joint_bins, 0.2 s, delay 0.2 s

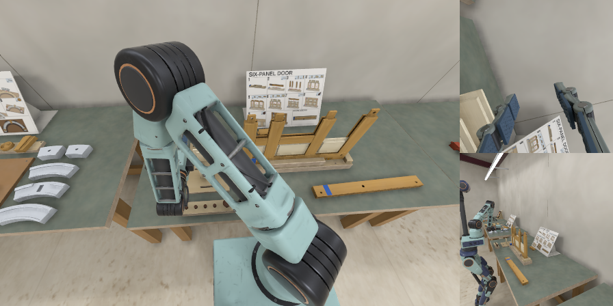R joints -43 48 16 133 55 -98 84, 475 270 240, 100 -3 -3, 3 -1 100, 58. Torso joints 360. Base. Camera -6 130 728, 61 -5 -79, -8 -100 0

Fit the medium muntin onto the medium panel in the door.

151 108 132 116 133 177 109 107 128 128 128 128
